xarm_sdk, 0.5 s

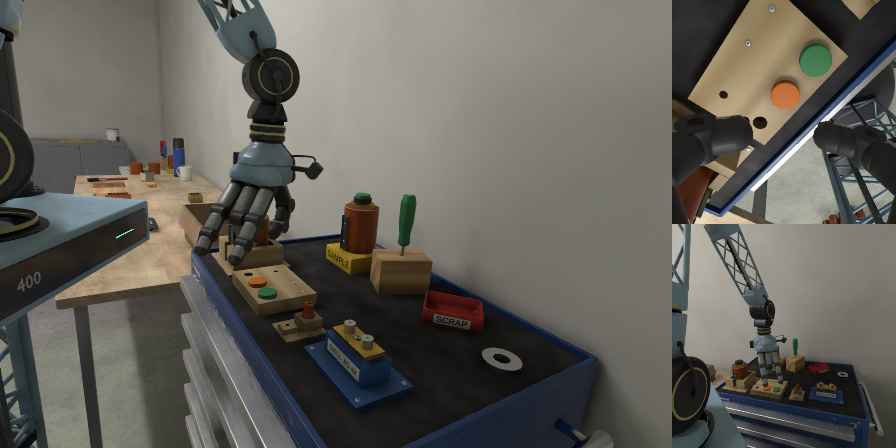R 405 190 110, -2 -2 -100, -35 -94 2, 43, tips 0 -35 158, 30 120 161, 0 32 160, -30 124 158. Camera 556 -480 339, -3 96 -27, 100 5 7
arm.set_servo_cartesian([404.6, 190.4, 110.4, 178.7, 0.5, -20.3])
arm.set_gripper_position(239)
arm.move_thumb(0.0, -34.5, 158.1)
arm.move_index(30.3, 120.4, 160.8)
arm.move_middle(0.0, 31.5, 160.0)
arm.move_ring(-30.3, 123.6, 157.7)

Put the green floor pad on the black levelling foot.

arm.set_servo_cartesian([421.6, 147.3, 72.3, 177.8, 0.0, -22.7])
arm.set_gripper_position(240)
arm.move_thumb(0.0, -35.1, 158.4)
arm.move_index(30.3, 125.4, 156.8)
arm.move_middle(0.0, 31.3, 160.1)
arm.move_ring(-30.3, 124.5, 156.9)
